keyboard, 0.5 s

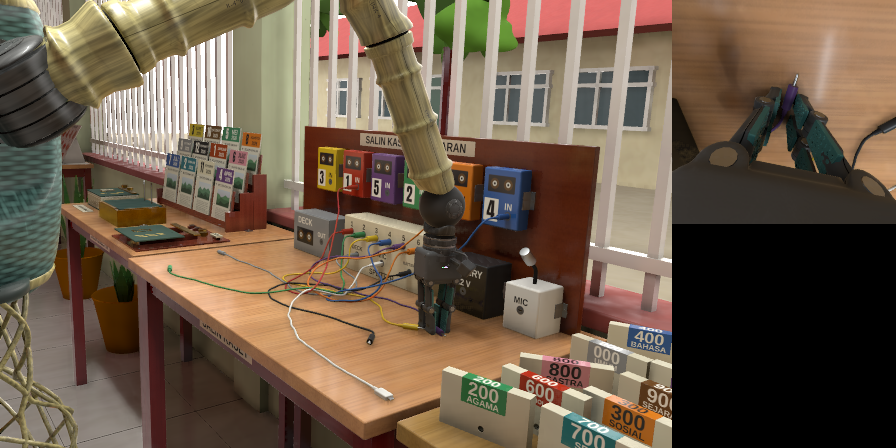R 205 405 1151, -1 100 1, -94 0 -35, 19. Base. Camera 425, 1 18 98, 100 -3 0

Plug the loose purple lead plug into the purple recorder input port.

> f1 x19
